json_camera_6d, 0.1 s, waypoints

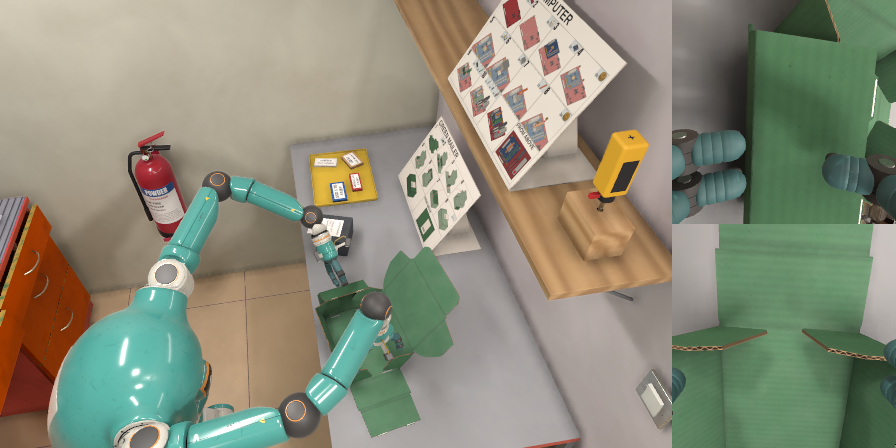R 110 356 1420, 6 68 73, -91 34 -24, 117, tips 0 -68 146, 12 66 147, -12 66 147. L 22 191 1636, 42 91 7, 19 -1 -98, 40, tips 0 29 130, 12 -28 131, -12 -28 131. Base. Camera 1404, -5 -68 -73
{"right": {"position": [0.110, 0.356, 1.420], "rotation": [0.412, 0.646, -0.642, -0.909, 0.340, -0.241], "gripper": 0.117, "thumb": [0.000, -0.068, 0.146], "index": [0.012, 0.066, 0.147], "middle": [-0.012, 0.066, 0.147]}, "left": {"position": [0.022, 0.191, 1.636], "rotation": [0.890, -0.421, 0.176, 0.188, -0.012, -0.982], "gripper": 0.040, "thumb": [0.000, 0.029, 0.130], "index": [0.012, -0.028, 0.131], "middle": [-0.012, -0.028, 0.131]}, "base": [0.000, 0.000, 0.000]}

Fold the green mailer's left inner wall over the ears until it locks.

{"right": {"position": [0.112, 0.360, 1.418], "rotation": [0.411, 0.647, -0.642, -0.910, 0.339, -0.239], "gripper": 0.117, "thumb": [0.000, -0.068, 0.146], "index": [0.012, 0.067, 0.147], "middle": [-0.012, 0.067, 0.147]}, "left": {"position": [0.023, 0.191, 1.635], "rotation": [0.890, -0.421, 0.175, 0.183, -0.020, -0.983], "gripper": 0.040, "thumb": [0.000, 0.030, 0.130], "index": [0.012, -0.027, 0.130], "middle": [-0.012, -0.028, 0.131]}, "base": [0.000, 0.000, 0.000]}
